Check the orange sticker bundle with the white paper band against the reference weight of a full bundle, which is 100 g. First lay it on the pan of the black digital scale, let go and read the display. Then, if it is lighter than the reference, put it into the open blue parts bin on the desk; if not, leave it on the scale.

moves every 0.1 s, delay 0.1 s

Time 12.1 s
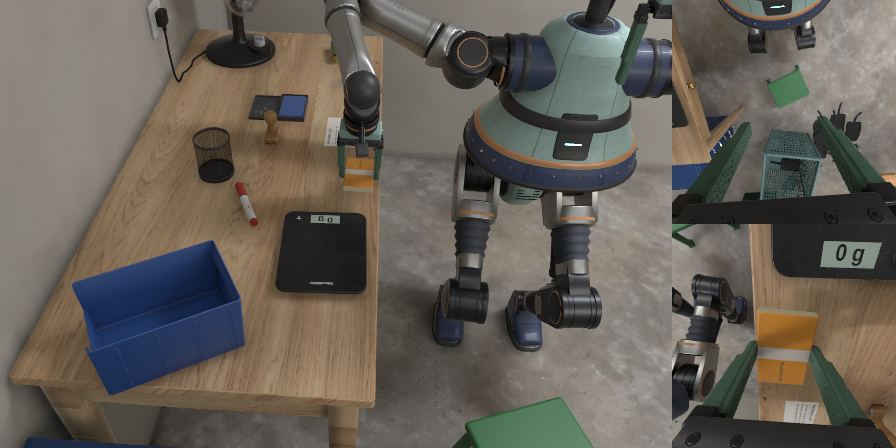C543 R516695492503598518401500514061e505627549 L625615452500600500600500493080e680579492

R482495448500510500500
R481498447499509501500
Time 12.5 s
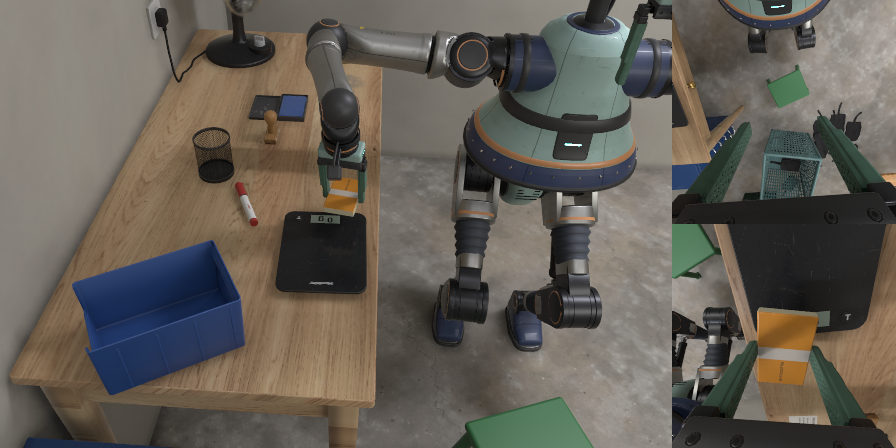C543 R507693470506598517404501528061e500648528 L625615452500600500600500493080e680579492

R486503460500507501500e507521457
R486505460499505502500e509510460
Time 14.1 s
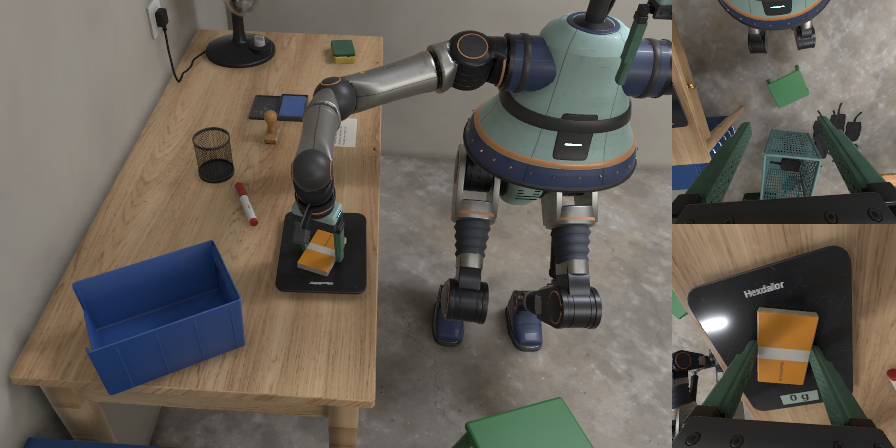C543 R499704447507598516408500538061e504656507 L625615452500600500600500493080e680579492

hold
R500501500500500500519
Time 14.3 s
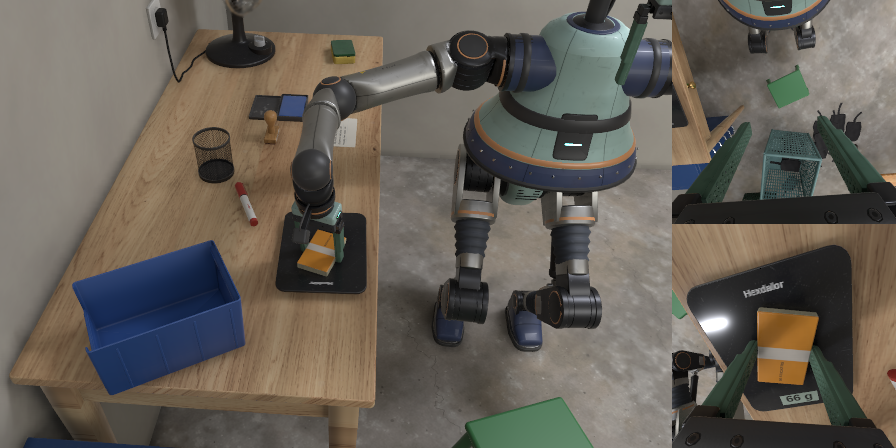C543 R499704447507598516408500538061e504656507 L625615452500600500600500493080e680579492

hold
R500500500
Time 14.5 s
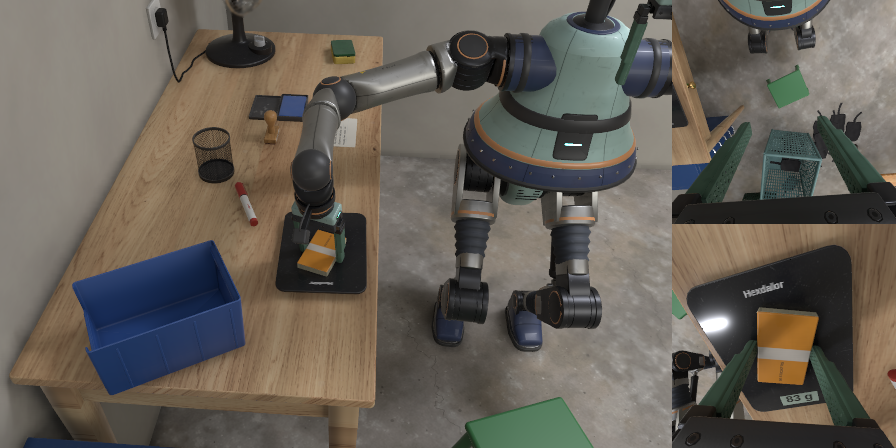C543 R499705447507598516408500538073e504656508 L625615452500600500600500493080e680579492

hold
R500499500
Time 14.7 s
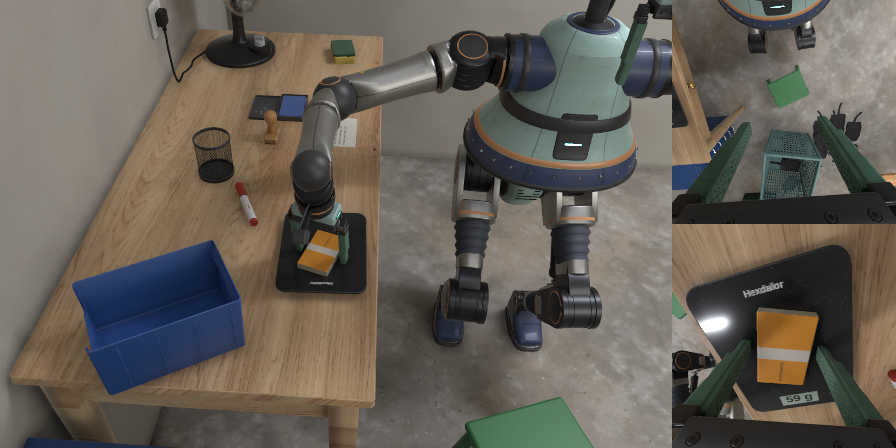C543 R499705447507598516408500538080e504656508 L625615452500600500600500493080e680579492

R500494500
R500488500
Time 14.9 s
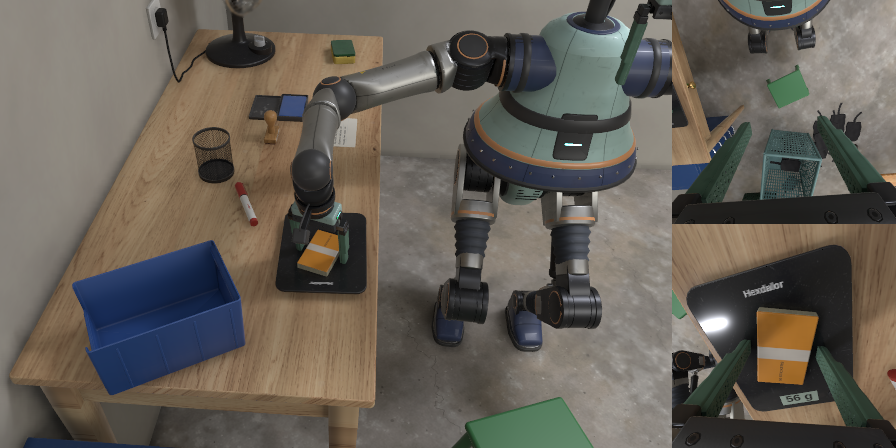C543 R499704448507598516408500538080e504656507 L625615452500600500600500493080e680579492

R500481499
R500478499
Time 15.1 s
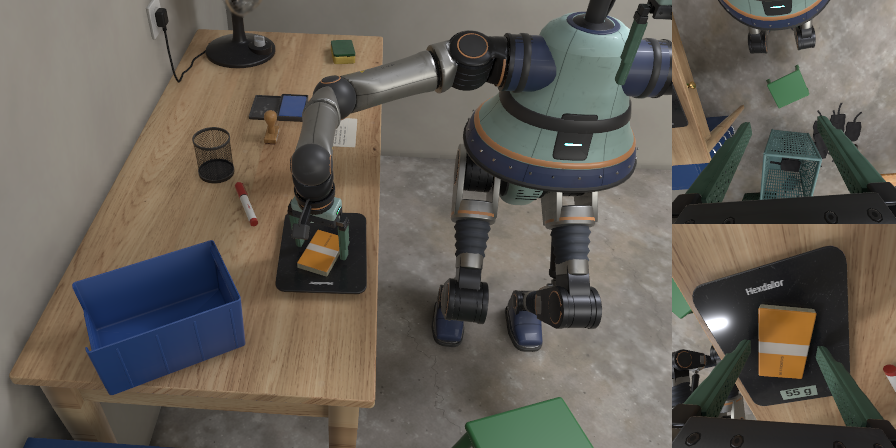C543 R499700447507598516408500538080e505655507 L625615452500600500600500493080e680579492

R500481500
R500486501
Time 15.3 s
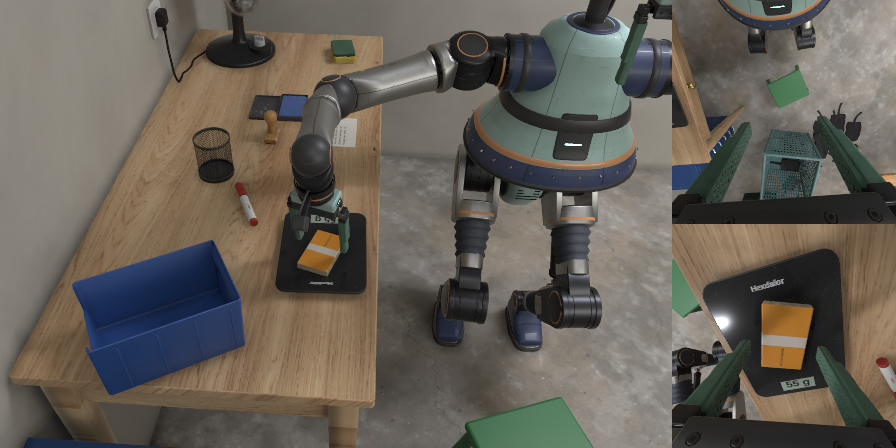C543 R499695447507598516408500538080e505654506 L625615452500600500600500493080e680579492

R500493500
hold
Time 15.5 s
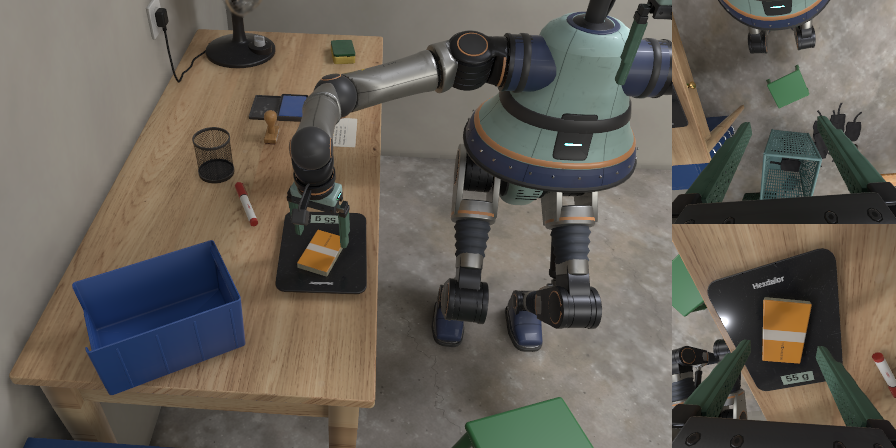C543 R499693447507598516408500538080e505653506 L625615452500600500600500493080e680579492

hold
hold
R498505494501500500500
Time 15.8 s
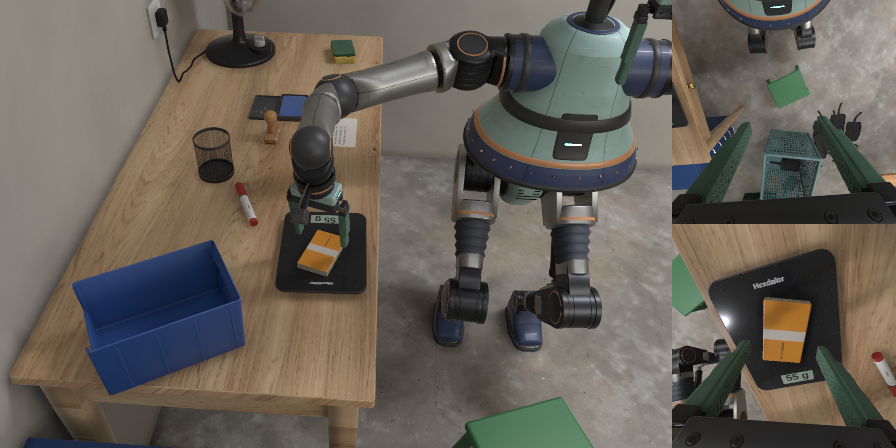C543 R499693447507598516408500538080e505653505 L625615452500600500600500493080e680579492

R495511487503500499500e508501482
R494515483505500498500e512499474
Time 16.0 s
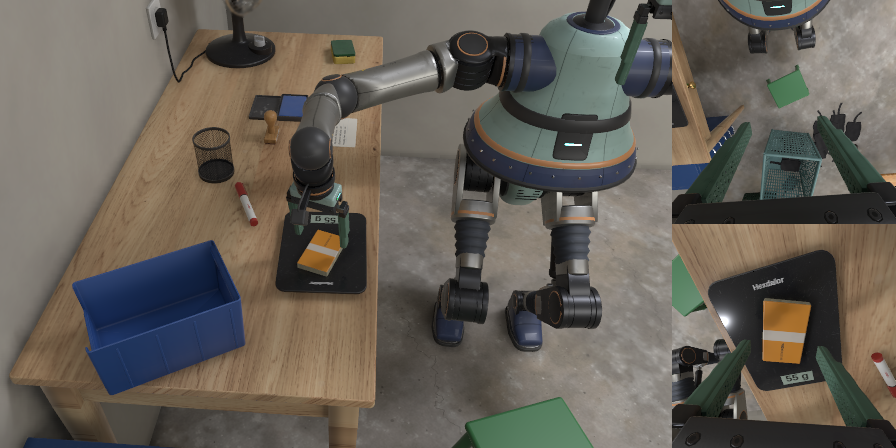C543 R498695446507598518408500538080e506654502 L625615452500600500600500493080e680579492

R494517484505500498500e514500472
R495514489503500499500e510499481
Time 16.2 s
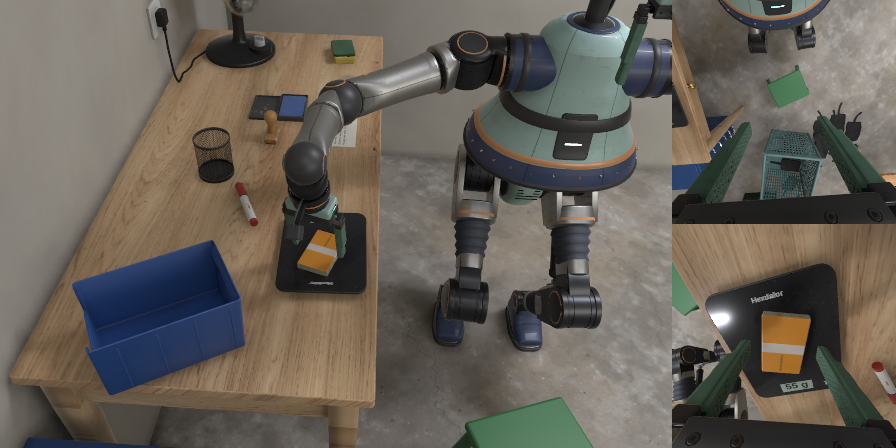C543 R497698442509597522408500538080e509654495 L625615452500600500600500493080e680579492

R497510494e504497492
R499509497e501501497
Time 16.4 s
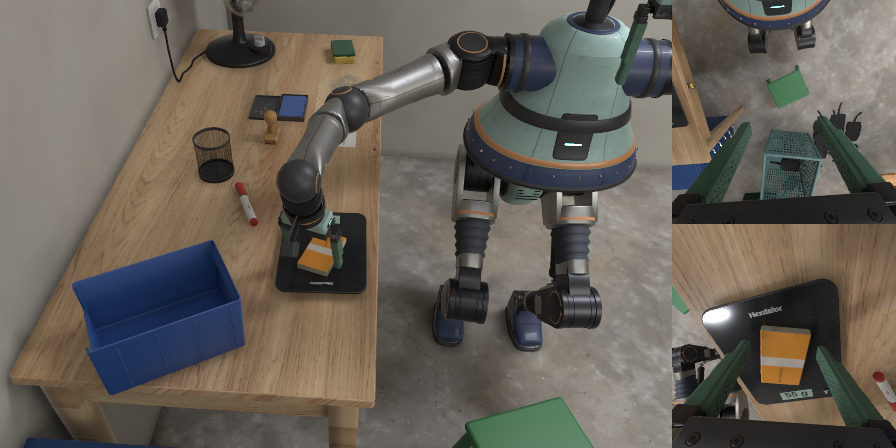C543 R496701440510597524408500538080e511653493 L625615452500600500600500493080e680579492

R500508498
R500505499
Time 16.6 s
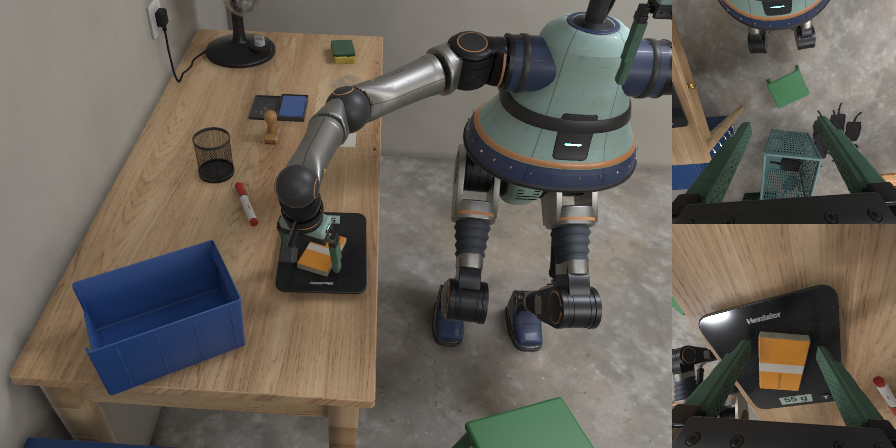C543 R496703439510597524408500538080e511654493 L625615452500600500600500493080e680579492

hold
hold
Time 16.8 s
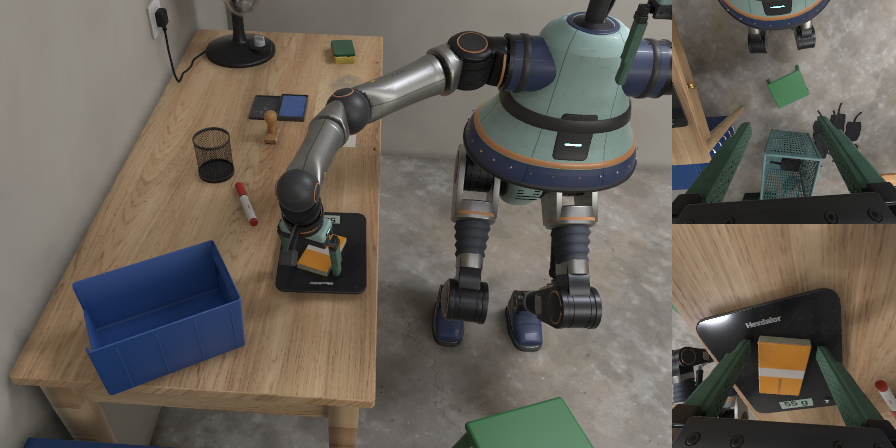C543 R496704439510597523408500538080e511654493 L625615452500600500600500493080e680579492

hold
R499500501500500500472
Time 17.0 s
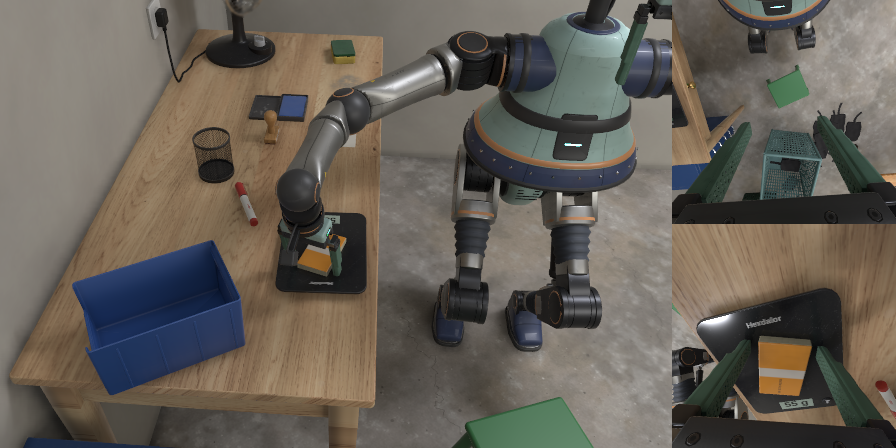C543 R496704439510597523408500538080e511654493 L625615452500600500600500493080e680579492

hold
R500500500
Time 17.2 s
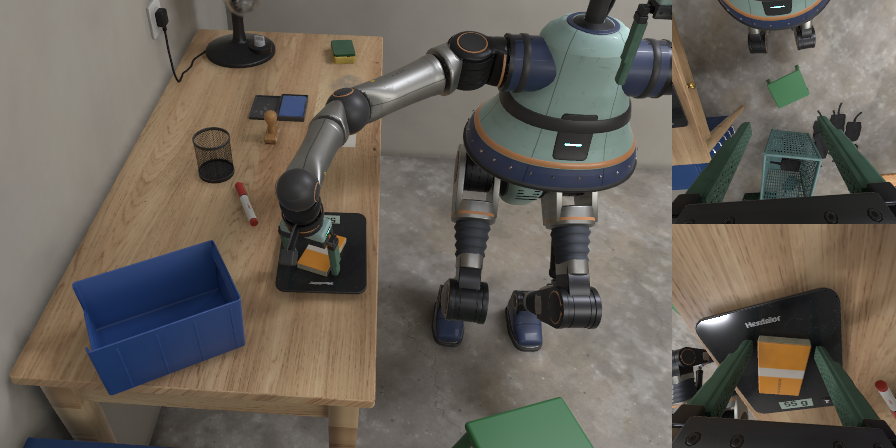C543 R495704439510597523408500538071e511654493 L625615452500600500600500493080e680579492

hold
hold
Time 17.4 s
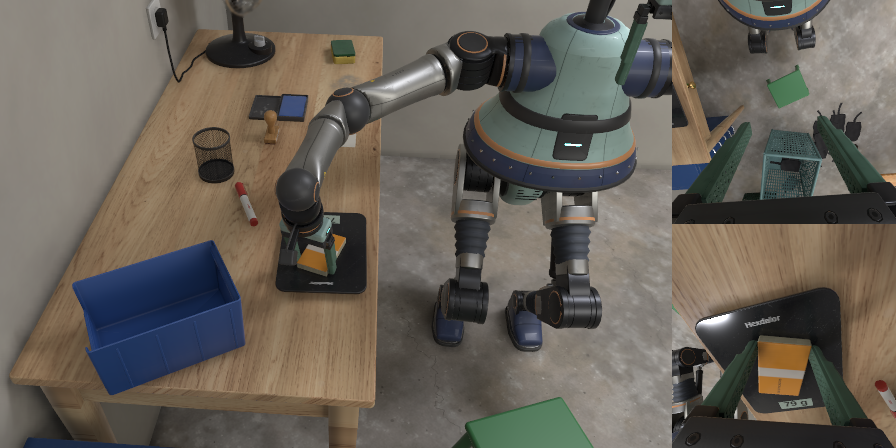C543 R496704439510597523408500538061e511654493 L625615452500600500600500493080e680579492

hold
R500499500
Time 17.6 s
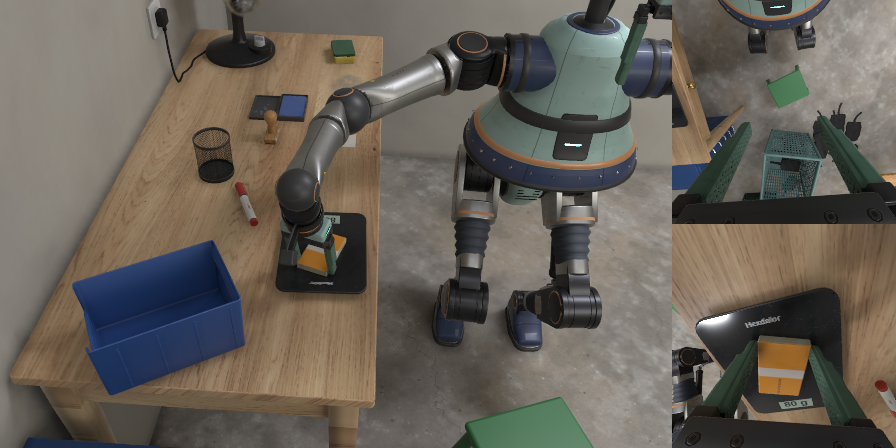C543 R496704439510597523408500538061e511654493 L625615452500600500600500493080e680579492

R500494500
R500486500
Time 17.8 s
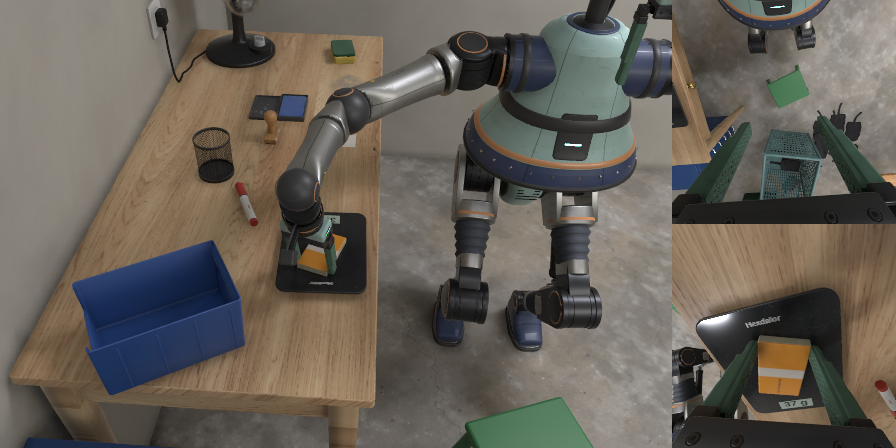C543 R496703439510597523408500538061e511654493 L625615452500600500600500493080e680579492

R500476499e500486498
R499467499498501501500e498482501
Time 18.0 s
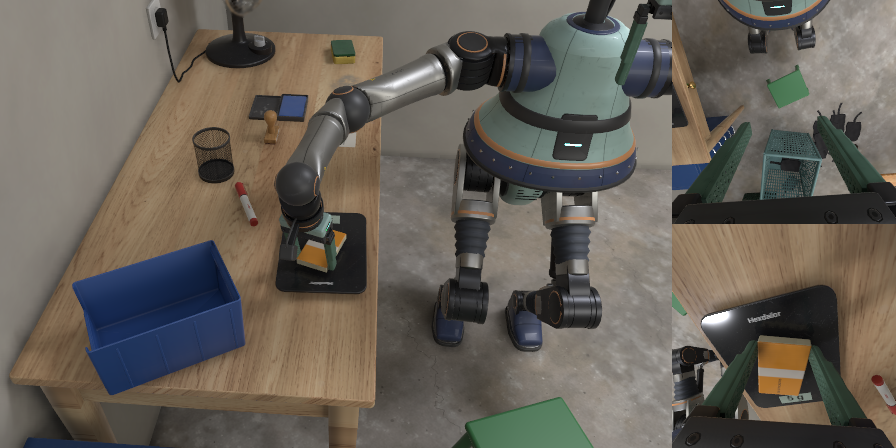C543 R496698439510597523408500538061e511651493 L625615452500600500600500493080e680580492

R496458498494505503500e494480508
R494453496489508505500e492479514
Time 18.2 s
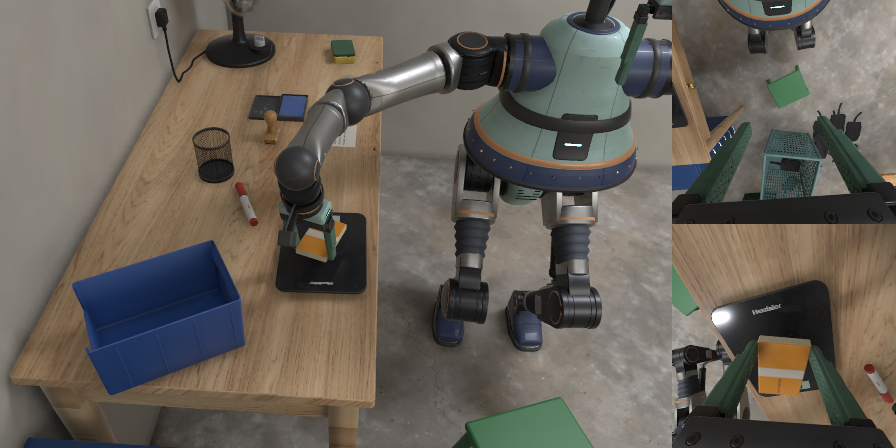C543 R495689439508598518409500541061e509647494 L625615452500600500600500493080e680579492

R490452494485511508500
R486452491482513510500
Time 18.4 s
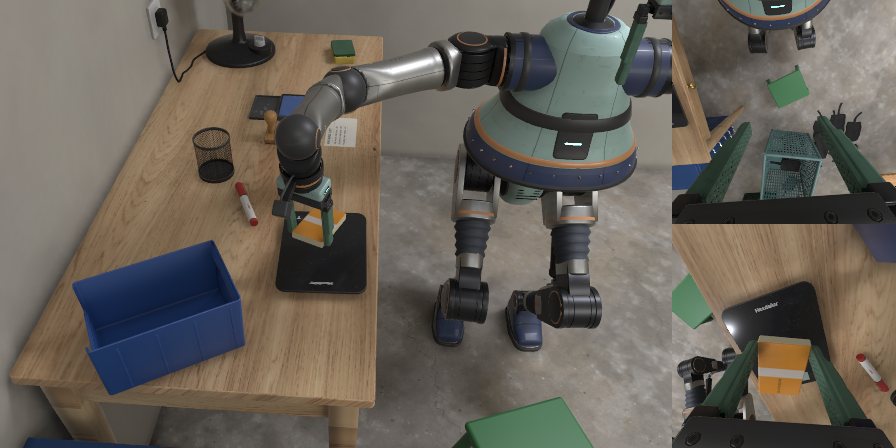C543 R493678438503600507413499549061e507643498 L625615452500600500600500493080e680579492

R481456487481514511500
R475460484482514512500
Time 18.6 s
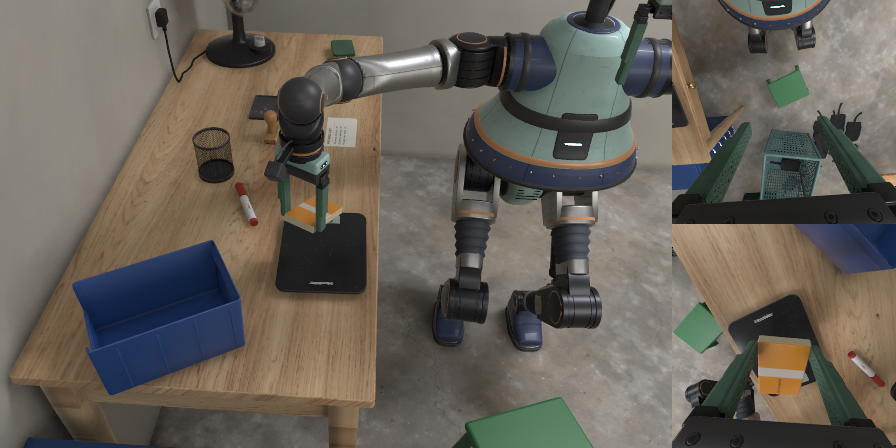C543 R489668435495600493418500558061e506640502 L625615452500600500600500493080e680579492

R469466480482514514500
R465473478483514515500
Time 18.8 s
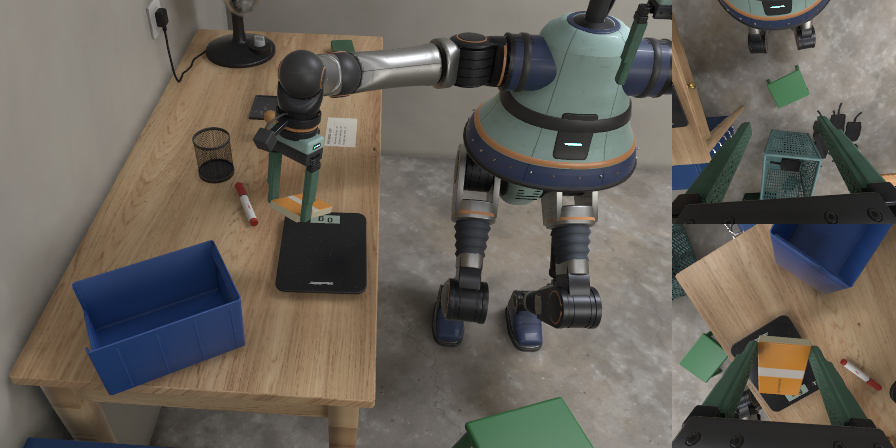C543 R482661431483597481425500567061e506639503 L625615452500600500600500493080e680579492

R461481476484514516500
R458488474485514517500
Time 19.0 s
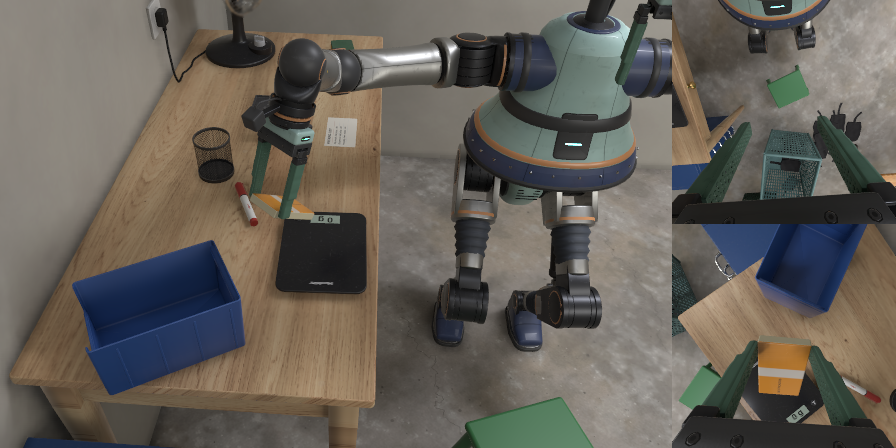C543 R473656426469591472433500574061e506638502 L625615452500600500600500493080e680579492

R457493473486514518500
R457495473487514519500
